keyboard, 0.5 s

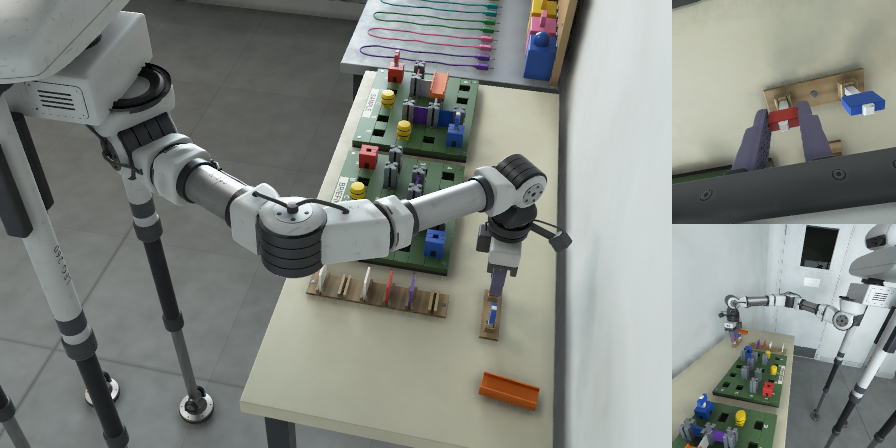R 277 936 851, 0 100 0, -23 0 -97, 27. Base. Camera 1807, 0 69 73, 100 0 0

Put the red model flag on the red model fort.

> a12 r52 w19 x27
